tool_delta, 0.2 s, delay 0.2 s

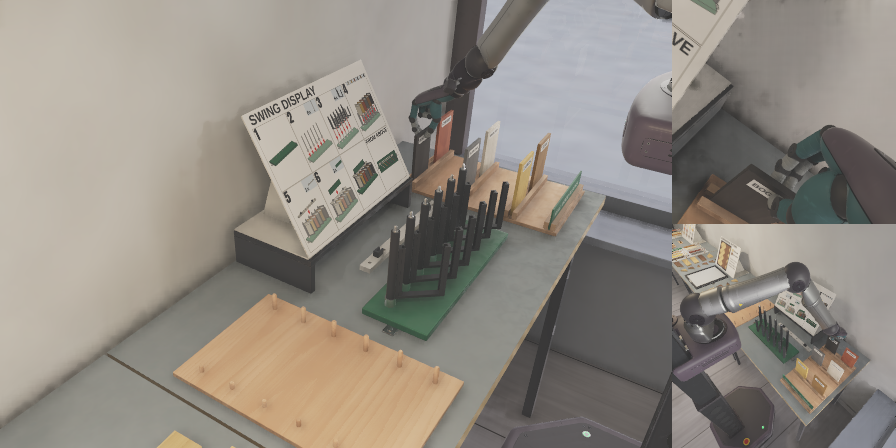R 232 638 1474, -4 100 2, -83 -5 55, 7, tips 15 36 124, 24 58 125, 6 58 125, -10 40 66, -22 39 59. Base. Camera 773, 1 53 85, 100 -1 0

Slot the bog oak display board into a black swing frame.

R500500500500500500493t501512496i499494498m500494497r500500498l500500499 B500500500
